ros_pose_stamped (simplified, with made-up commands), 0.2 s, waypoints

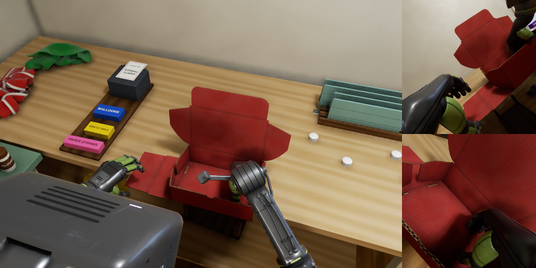R 528 -25 817, 0 0 -100, 94 33 0, 52, tips 15 16 124, 21 82 125, 4 83 125, -12 85 121, -28 87 109. L 427 248 853, 58 -17 -80, -78 20 -60, 64, tips 15 -7 124, 21 -86 125, 4 -87 125, -13 -87 121, -28 -89 109. Base. Camera -30 -163 1618, 65 28 -71, 38 -93 -2
right_pose: {position: {x: 0.5281, y: -0.0253, z: 0.8170}, orientation: {x: 0.579, y: 0.815, z: 0.002, w: 0.000}}
right_gripper: {position: 0.0516}
right_thumb: {thumb_x: 0.0147, thumb_y: 0.0159, thumb_z: 0.1239}
right_index: {index_x: 0.0208, index_y: 0.0816, index_z: 0.1251}
right_middle: {middle_x: 0.0038, middle_y: 0.0834, middle_z: 0.1247}
right_ring: {ring_x: -0.0125, ring_y: 0.0849, ring_z: 0.1213}
right_little: {little_x: -0.0277, little_y: 0.0868, little_z: 0.1092}
left_pose: {position: {x: 0.4267, y: 0.2477, z: 0.8534}, orientation: {x: -0.580, y: 0.751, z: -0.256, w: 0.185}}
left_gripper: {position: 0.0642}
left_thumb: {thumb_x: 0.0148, thumb_y: -0.0071, thumb_z: 0.1242}
left_index: {index_x: 0.0208, index_y: -0.0861, index_z: 0.1253}
left_middle: {middle_x: 0.0039, middle_y: -0.0865, middle_z: 0.1253}
left_ring: {ring_x: -0.0127, ring_y: -0.0869, ring_z: 0.1214}
left_little: {little_x: -0.0280, little_y: -0.0889, little_z: 0.1092}
base: {forward: 0.0000, left: 0.0000, turn_left: 0.000}

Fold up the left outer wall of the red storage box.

right_pose: {position: {x: 0.5263, y: -0.0268, z: 0.8076}, orientation: {x: 0.580, y: 0.815, z: -0.001, w: 0.000}}
right_gripper: {position: 0.0573}
right_thumb: {thumb_x: 0.0147, thumb_y: 0.0113, thumb_z: 0.1238}
right_index: {index_x: 0.0208, index_y: 0.0837, index_z: 0.1252}
right_middle: {middle_x: 0.0038, middle_y: 0.0837, middle_z: 0.1249}
right_ring: {ring_x: -0.0125, ring_y: 0.0851, ring_z: 0.1213}
right_little: {little_x: -0.0274, little_y: 0.0861, little_z: 0.1091}
left_pose: {position: {x: 0.4349, y: 0.2454, z: 0.8342}, orientation: {x: -0.551, y: 0.740, z: -0.309, w: 0.231}}
left_gripper: {position: 0.0647}
left_thumb: {thumb_x: 0.0148, thumb_y: -0.0069, thumb_z: 0.1242}
left_index: {index_x: 0.0213, index_y: -0.0864, index_z: 0.1252}
left_middle: {middle_x: 0.0039, middle_y: -0.0859, middle_z: 0.1252}
left_ring: {ring_x: -0.0127, ring_y: -0.0870, ring_z: 0.1215}
